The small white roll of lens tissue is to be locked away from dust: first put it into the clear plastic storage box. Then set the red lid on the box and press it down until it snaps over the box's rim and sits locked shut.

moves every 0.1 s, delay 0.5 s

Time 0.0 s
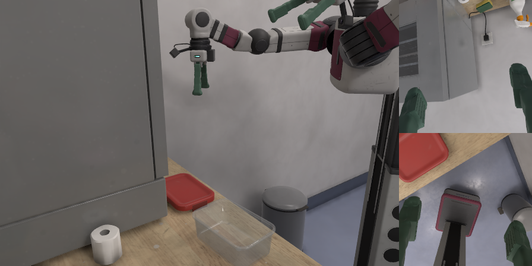C519 R496552509500600500522500598100e546515538 L541499432416550477533513407100e607472389

hold
L498499501500501500500
L491496504500504499500
L479491508499508498500
L465488510498512497500
L452488508498515497500
L441492502498515497500
L433501492498513497500e456524493
L433512482497509498500
L439522474497506498500
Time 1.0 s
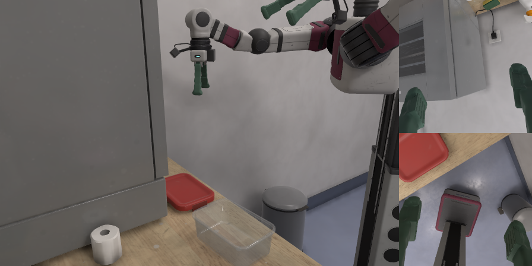C519 R496552509500600500522500598100e546515538 L532495435416552486523511403100e599473388

L450528472496503497500
R502499501 L465526475496501498500
L480518484497500499500
L494507493
hold
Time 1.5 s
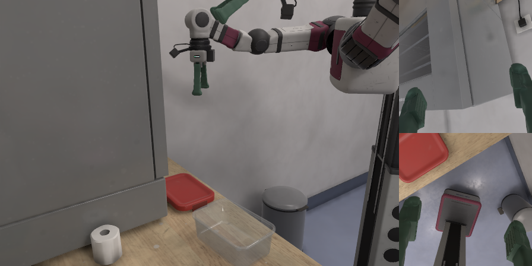C519 R496552509500600500522500598100e546515538 L498499428419558502502506400100e577487383

hold
hold
L488505495500503500500
L476511490500506500500
L467519485500509500500
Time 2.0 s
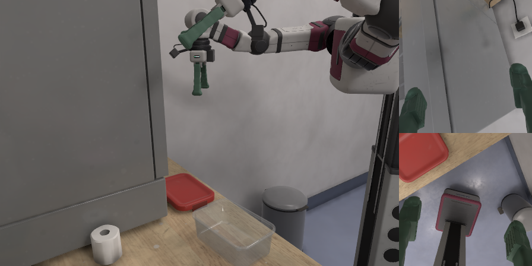C519 R496552509500600500522500598100e546515538 L488507420420560500501502400100e572495382

L461524481500511500500
L460528480500511501500
L462530480500510502500
R500500500 L463531480500510502500
L465531481500509503500
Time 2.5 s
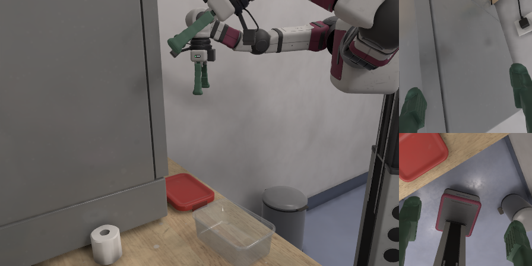C519 R496552509500600500522500598100e546516538 L479511417421560507493502400100e567503382

L467532482500508503500
L470531484499507503500
L477526489499506503500
L484519494499504503500
L492510497
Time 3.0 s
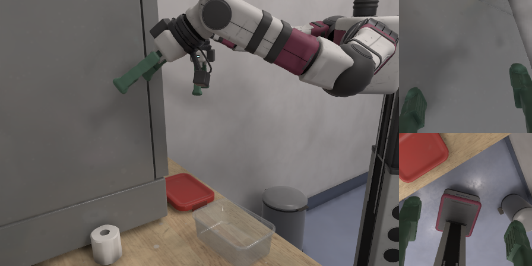C519 R496552509500600500522500598100e546515538 L458528405423559523473502404100e554522389

hold
hold
hold
hold
hold
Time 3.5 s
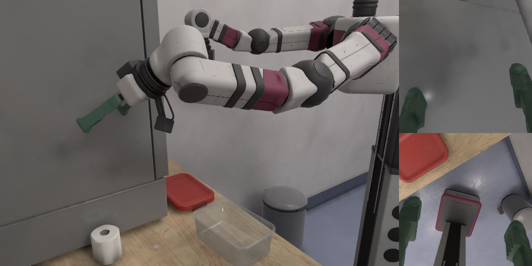C519 R496552509500600500522500598100e546515538 L447541399423556531463500407100e545526398

R500501500 L500501500
R501504500e500505500 L501504500e500504500
R501509500e500510500 L501509501e500509500
R500514501e500515500 L500513501e499514500
R500518500e500518500 L500518500e499518500
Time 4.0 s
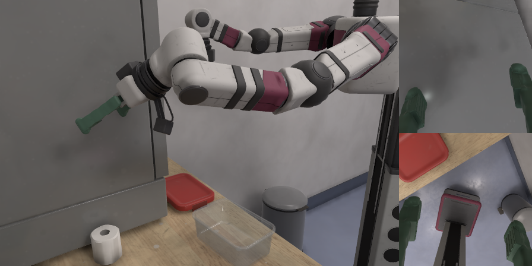C519 R496552509500600500522500598100e546515538 L447541399423556530463500407100e545526398

R500522500e500521500 L500522500e500520500
R500523500e500522500 L500522500e500520500
R500520500e500520500 L500520500e499519501
R500518501e500518500 L500518500e499519500
R500520501e500520500 L501520500e500520500
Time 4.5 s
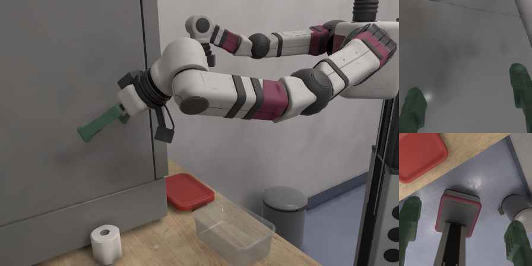C519 R496558509500600500522500598100e546522538 L448547399423556530463500407100e545532398

R500519500e500520500 L501519500e500519500
R500517500e500519500 L500517500e499518500
R501519500e500520500 L500518500e499519500
R501519500e500519500 L500519500e500519500
R500518500e500518500 L500518501e500518500
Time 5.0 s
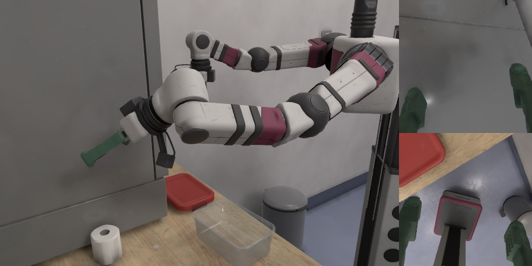C519 R496570509500600500522500598100e546533538 L448559399423556530463500407100e545544398

R500518500e500518500 L500518501e500518500
R500518500e500518500 L501518500e500518500
R500518500e500518500 L501518500e500518500
R500517500e500518500 L500517500e499518500
R500519501e500520500 L500519500e499519501
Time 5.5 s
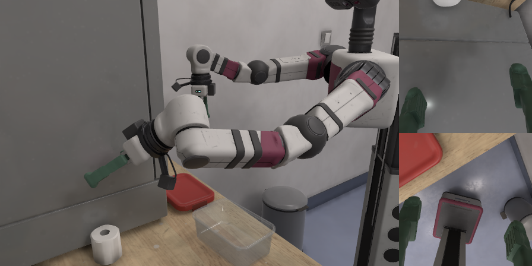C519 R496581509500600500522500598100e546544538 L447569399423556530464500407100e545554398

R500519501e500520500 L500518500e500519500
R501520500e500521500 L500520500e500520500
R501520500e500520500 L500520500e500520500
R500519500e500519500 L501519500e500519500
R500518500e500518500 L501518500e500519500
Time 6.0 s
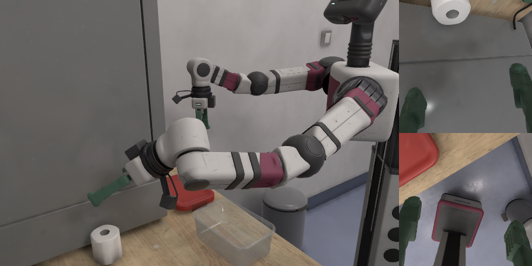C519 R496591509500600500522500598100e546554538 L447580399423556530463500407100e545564398

R500519500e500519500 L500519500e499519500
R500519500e500519500 L500519501e499519501
R500518500e500519500 L500518501e500519500
R500516500e500518500 L500516500e499518500
R501512501e500514500 L500512500e499515500
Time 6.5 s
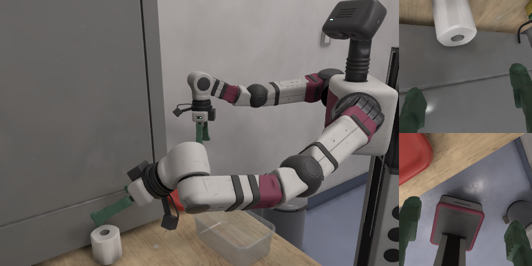C519 R496602509500600500522500598100e546565538 L448591399423556530463500407100e545575398

R501507501 L501507500e499509500
hold
hold
hold
hold
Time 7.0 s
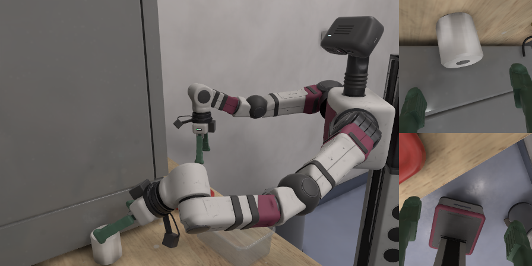C519 R496611509500600500522500598100e546575538 L447600399423556530464500407100e545585398

hold
L494511502500500500472
L489521505
L485525507
L484527506500500500500
R500500500 L487522505
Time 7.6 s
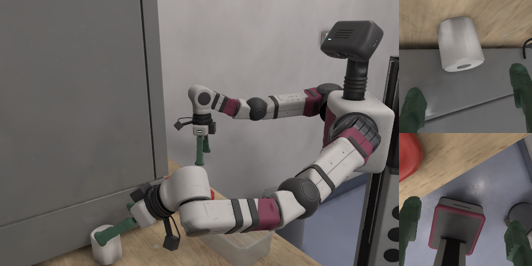C519 R496612509500600500522500598100e546575538 L448600399423556530463500407100e545586398

L491515504
L494510502
L496508502
hold
hold
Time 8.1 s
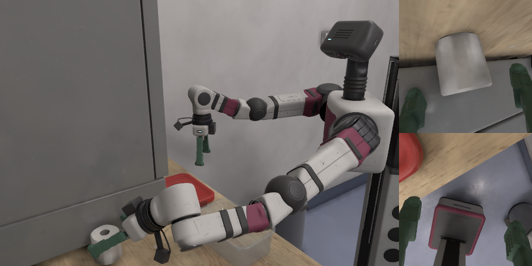C519 R496612509500600500522500598100e546575538 L441612402423556531463501407100e538587407

L500500500
L500500500500500500480
hold
hold
hold
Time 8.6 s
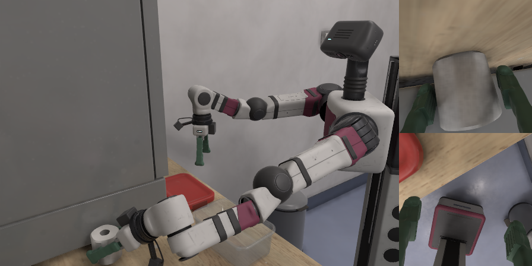C519 R496612509500600500522500598100e546575538 L438617403423556531463500407072e535585411

hold
hold
hold
hold
hold
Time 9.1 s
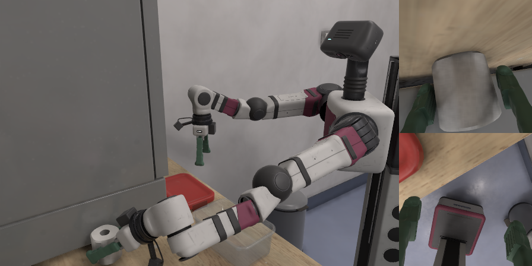C519 R496612509500600500522500598100e546575538 L438617403423556531463500407071e535585411

L501500500500500500492
hold
L500500500
R500500500
L500500500500500500505
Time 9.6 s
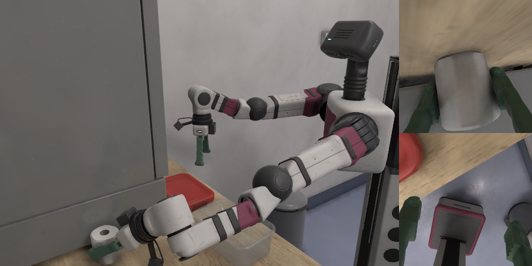C519 R496612509500600500522500598100e546575538 L438617403423556531463500407056e535585411

hold
L500500500500500500507
hold
hold
hold
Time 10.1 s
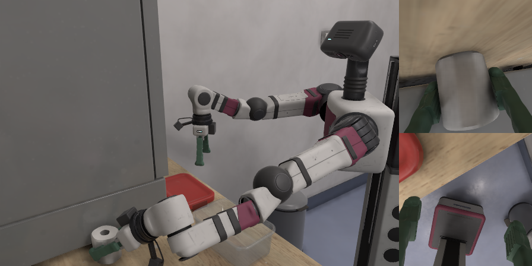C519 R496612509500600500522500598100e546575538 L438617403423556531463500407053e535585411

R500499500 L500499500
R500496500e500496500 L500496500e500495501
R500491500e500491500 L500490500e499489501
R501486500e500486500 L501485501e500485500
R501481500e500482500 L501481501e500482500
R501478501e500478500 L501478500e500479500
R500474501e500475500 L500474500e500477499
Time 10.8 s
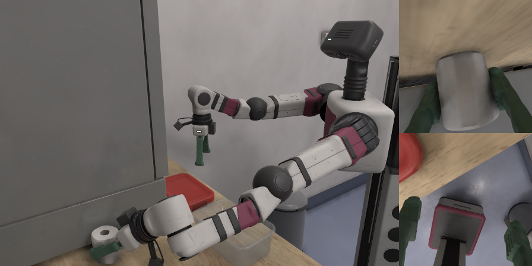C519 R496611509500600500522500598100e546574538 L438617403423556531463500407054e535584411

R500472500e500473500 L500472500e501477498
R500476500e500476500 L501475500e500478499
R500478500e500478500 L501477500e500478500
R500479500e500479500 L500478500e500478500
R500478500e500479500 L500479500e500479500
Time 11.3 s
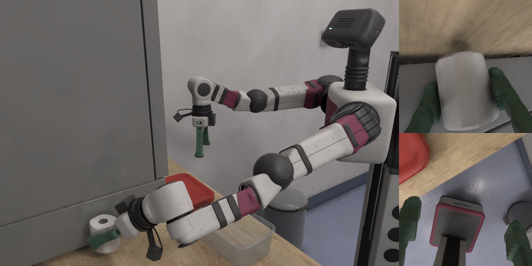C519 R496601509500600500522500598100e546563538 L438607403423556531463500407054e535573411

R500478500e500479500 L500479500e500479500
R500480501e500480500 L500479500e500480500
R501482501e500482500 L500481500e500481500
R500482500e500482500 L500482501e500481500
R500480500e500480500 L500480501e500480500
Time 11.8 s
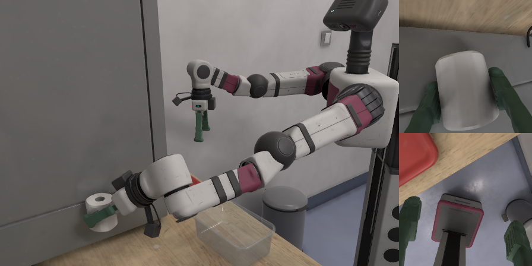C519 R496588509500600500522500598100e546550538 L438593403423556531463500407054e535561410

R501479500e500479500 L501479500e500480499
R501479500e500479500 L501478500e500479500
R500478500e500478500 L501477500e500478500
R500477500e500478500 L500477500e500478500
R500479500e500480500 L500480500e500480500
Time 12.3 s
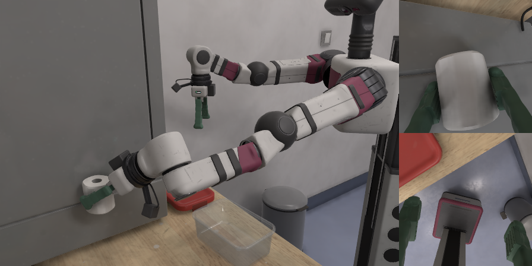C519 R496577509500600500522500598100e546539538 L438582403423556531463500407054e535550411

R500481501e500481500 L500481500e500481500
R500482501e500482500 L500481500e500481500
R500482500e500482500 L500481501e500481500
R501481500e500481500 L501481501e500480500
R501483500e500483500 L501483500e500480501
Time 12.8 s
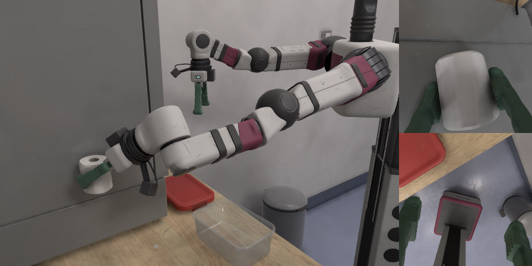C519 R496565509500600500522500598100e546528538 L438570403423556531463500407054e535538410

R501487500e500487500 L501487500e499482502
R500492500 L500492500
hold
hold
hold
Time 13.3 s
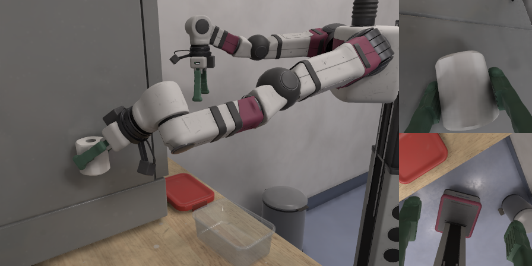C519 R496554509500600500522500598100e546517538 L438560403423556531463500407054e535527411

hold
hold
L504499500496503500500
L507500499493507501500
L511502499490510501500
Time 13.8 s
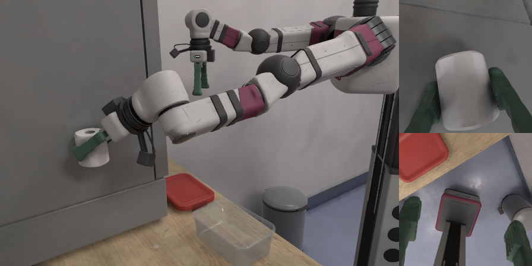C519 R496552509500600500522500598100e546515538 L438557403423556531463500407054e535525411

L515504500488512501500
L517504501487513501500
L518504501486513501500
L519504502486512501500
L519504503486512501500
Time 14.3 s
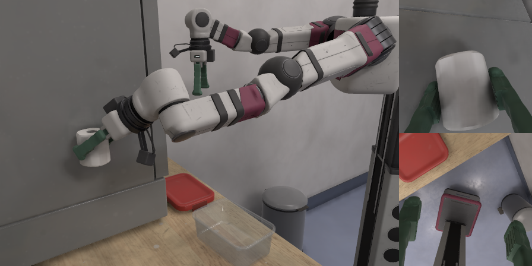C519 R496552509500600500522500598100e546515538 L440557403425558532457493410054e537527409

L519505502486513500500
L519505502487513500500
L519505502486512501500
L519506503486512501500
L520507503486512501500
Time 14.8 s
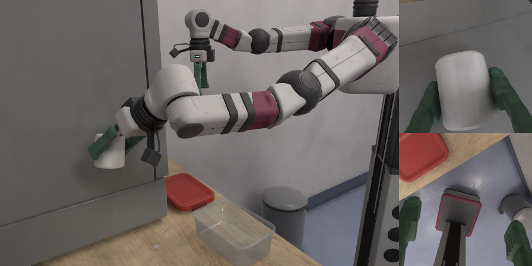C519 R496552509500600500522500598100e546515538 L450560403431565532438470427054e545533401

L520507503486512501500
L519507503486512500500
L519508503486512500500
L520509503486512500500
L520509502486512500500
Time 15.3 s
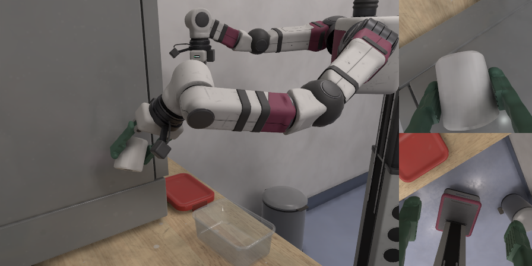C519 R496552509500600500522500598100e546515538 L460563405438573528424453455054e553536394

L520510502487512500500
L520511503486513501500
L520511503486513501500
L520512503486512500500
L520513502486512500500
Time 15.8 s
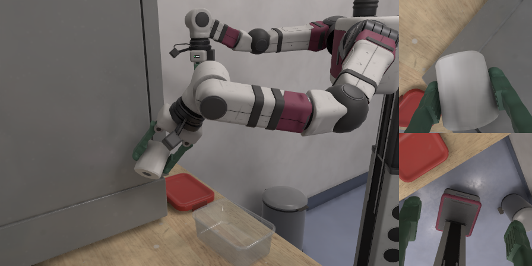C519 R496552509500600500522500598100e546515538 L471568406443579521418444487054e561536389

L520513502487512500500
L521514502487512500500
L521514502486513500500
L520514502486513500500
L520515502487513500500
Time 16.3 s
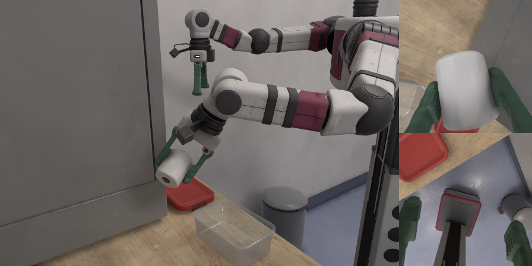C519 R496552509500600500522500598100e546515538 L482575408446583511420445522054e569536384

L521515502487513501500
L521515501487513501500
L521515501487513500500
L522515501487512500500
L522515501487512501500
